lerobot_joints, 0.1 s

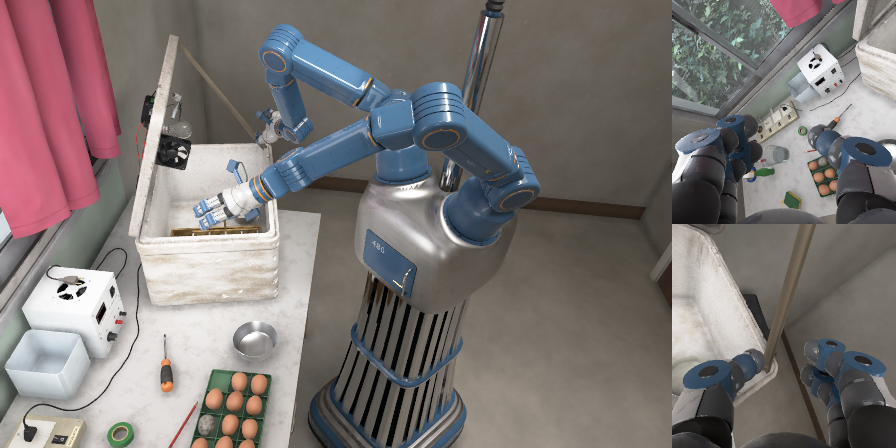R joints 45 48 -39 124 16 -62 73, 95 -681 400, -5 -90 -43, -77 -24 59, 35, tips 0 -29 116, 15 28 117, -15 28 118. L joints -24 50 12 97 49 -20 -24, 577 -183 588, 68 -47 -57, -73 -35 -58, 44, tips 0 34 116, 15 -33 118, -15 -33 118. Torso joints 433. Camera 1001 630 1357, -53 -54 -65, -75 65 7
{"right_j1.pos": 45.4, "right_j2.pos": 48.4, "right_j3.pos": -38.7, "right_j4.pos": 124.5, "right_j5.pos": 16.0, "right_j6.pos": -62.4, "right_j7.pos": 73.4, "right_grip.pos": 30, "right_thumb_x.pos": 0.0, "right_thumb_y.pos": -29.5, "right_thumb_z.pos": 116.0, "right_index_x.pos": 15.2, "right_index_y.pos": 27.8, "right_index_z.pos": 117.2, "right_middle_x.pos": -15.2, "right_middle_y.pos": 27.8, "right_middle_z.pos": 117.6, "left_j1.pos": -23.6, "left_j2.pos": 49.8, "left_j3.pos": 12.4, "left_j4.pos": 97.4, "left_j5.pos": 49.2, "left_j6.pos": -19.8, "left_j7.pos": -24.4, "left_grip.pos": 39, "left_thumb_x.pos": 0.0, "left_thumb_y.pos": 34.2, "left_thumb_z.pos": 115.9, "left_index_x.pos": 15.2, "left_index_y.pos": -32.9, "left_index_z.pos": 117.7, "left_middle_x.pos": -15.2, "left_middle_y.pos": -32.9, "left_middle_z.pos": 117.7, "t1.pos": 433.4}

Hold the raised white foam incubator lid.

{"right_j1.pos": 54.1, "right_j2.pos": 50.2, "right_j3.pos": -37.5, "right_j4.pos": 122.1, "right_j5.pos": 0.5, "right_j6.pos": -70.4, "right_j7.pos": 82.5, "right_grip.pos": 30, "right_thumb_x.pos": 0.0, "right_thumb_y.pos": -29.3, "right_thumb_z.pos": 116.0, "right_index_x.pos": 15.3, "right_index_y.pos": 28.4, "right_index_z.pos": 117.2, "right_middle_x.pos": -15.2, "right_middle_y.pos": 27.5, "right_middle_z.pos": 117.5, "left_j1.pos": -25.0, "left_j2.pos": 55.8, "left_j3.pos": 17.9, "left_j4.pos": 93.7, "left_j5.pos": 39.4, "left_j6.pos": -30.1, "left_j7.pos": -19.1, "left_grip.pos": 39, "left_thumb_x.pos": 0.0, "left_thumb_y.pos": 34.2, "left_thumb_z.pos": 116.2, "left_index_x.pos": 15.2, "left_index_y.pos": -32.8, "left_index_z.pos": 117.7, "left_middle_x.pos": -15.2, "left_middle_y.pos": -32.8, "left_middle_z.pos": 117.7, "t1.pos": 433.4}
